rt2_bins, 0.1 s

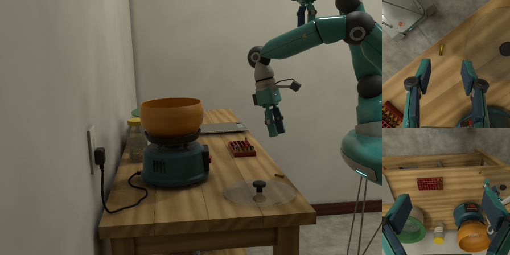R 360 -92 1319, 0 0 -100, 0 100 0, 96. L 514 112 1013, -19 21 -96, 63 78 5, 45. Camera 844 1356 1331, -5 -97 -23, -100 6 -4

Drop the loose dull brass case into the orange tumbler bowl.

0 128 128 128 128 128 128 0 129 125 111 130 133 119 144
